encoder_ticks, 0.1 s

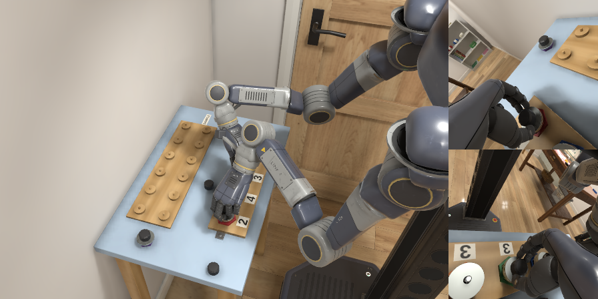R joints 1 41 -23 59 49 -115 -113, 443 -62 57, 0 0 -100, -79 62 0, 28, tips 15 25 125, 23 68 126, 6 69 125, -10 40 66, -21 39 60. L joints -12 23 -30 85 -27 -115 99, 445 105 53, 0 0 -100, -35 -94 0, 28, tips 15 -25 124, 23 -69 125, 6 -68 126, -10 -40 66, -21 -39 59. Torso joints 646. Base. Camera 257 710 935, 21 -67 -72, -95 -30 0
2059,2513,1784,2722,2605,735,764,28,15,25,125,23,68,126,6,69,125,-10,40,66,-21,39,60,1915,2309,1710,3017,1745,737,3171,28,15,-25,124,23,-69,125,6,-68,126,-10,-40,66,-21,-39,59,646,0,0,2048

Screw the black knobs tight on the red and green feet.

2059,2515,1784,2717,2604,737,761,10,15,28,124,23,64,125,6,65,125,-10,40,66,-21,39,60,1914,2308,1710,3018,1745,737,3172,10,15,-30,124,23,-65,125,6,-64,126,-10,-40,66,-21,-39,59,646,0,0,2048
